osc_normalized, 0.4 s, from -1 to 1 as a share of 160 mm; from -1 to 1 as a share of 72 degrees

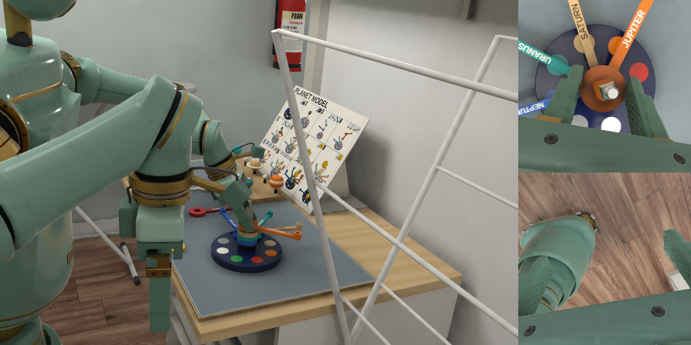R 338 -367 245, 0 0 -100, 0 -100 0, 110. L 514 106 94, 48 -12 -87, -24 -97 1, 42. Base. Camera 353 -890 601, 16 92 -36, 99 -15 7

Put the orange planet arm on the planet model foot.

[0.000, 0.000, 0.000, 0.000, 0.000, 0.000, -1.00, 0.001, 0.003, -0.038, 0.000, 0.000, 0.000, 0.42, 0.000, 0.000, 0.000]
